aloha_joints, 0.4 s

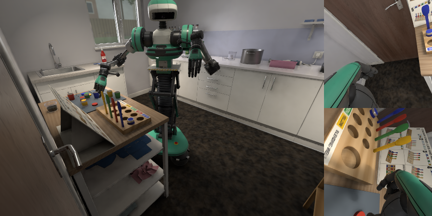R joints -16 51 8 116 39 -53 -21, 439 -394 949, 23 -37 -90, 86 51 0, 35, tips 15 12 124, 16 80 125, 6 44 74, -10 41 66, -21 39 59. L joints 19 40 0 132 39 -104 27, 420 267 1128, 0 0 -100, -100 0 0, 96, tips 15 12 123, 21 -106 124, 4 -106 125, -13 -107 122, -28 -104 102. Torso joints 376. Base. Camera 1315 304 1347, -86 -22 -46, -23 97 -3
[0.328, 0.703, 0.007, 2.310, 0.688, -1.815, 0.465, 1.00, 0.015, 0.012, 0.123, 0.021, -0.106, 0.124, 0.004, -0.106, 0.125, -0.013, -0.107, 0.122, -0.028, -0.104, 0.102, -0.287, 0.889, 0.144, 2.028, 0.674, -0.919, -0.362, 0.36, 0.015, 0.012, 0.124, 0.016, 0.080, 0.125, 0.006, 0.044, 0.074, -0.010, 0.041, 0.066, -0.021, 0.039, 0.059, 0.376, 0.000, 0.000, 0.000]

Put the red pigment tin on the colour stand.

[0.329, 0.704, 0.006, 2.309, 0.686, -1.815, 0.465, 1.00, 0.015, 0.012, 0.123, 0.021, -0.106, 0.124, 0.004, -0.106, 0.125, -0.013, -0.107, 0.122, -0.028, -0.104, 0.102, -0.423, 0.906, 0.377, 1.910, 0.779, -0.873, -0.432, 0.36, 0.015, 0.012, 0.124, 0.016, 0.080, 0.125, 0.006, 0.044, 0.073, -0.010, 0.041, 0.065, -0.021, 0.039, 0.059, 0.376, 0.000, 0.000, 0.000]
